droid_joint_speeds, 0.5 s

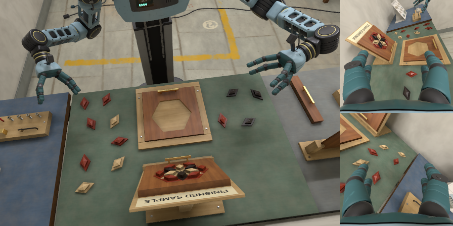R joints -28 12 58 133 76 -74 21, 369 -436 1014, 85 19 -49, 43 -79 44, 112, tips 19 -66 131, 19 66 131, -19 66 131, -19 -66 131. L joints 42 50 -20 71 121 -88 -4, 547 273 1096, 17 -92 -34, -94 -5 -34, 112, tips 19 66 131, 19 -66 131, -19 -66 131, -19 66 131. Torso joints 735. Base. Camera 910 -106 1653, -48 8 -87, 23 97 -4

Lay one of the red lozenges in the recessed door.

[0.06, -0.18, 0.10, -0.11, 0.06, -0.52, 0.18, 0.00, 0.000, 0.000, 0.000, 0.000, 0.000, 0.000, 0.000, 0.000, 0.000, 0.000, 0.000, 0.000, 0.00, 0.00, 0.00, 0.00, 0.00, 0.00, 0.00, 0.00, 0.000, 0.000, 0.000, 0.000, 0.000, 0.000, 0.000, 0.000, 0.000, 0.000, 0.000, 0.000, 0.001, 0.000, 0.000, 0.000]
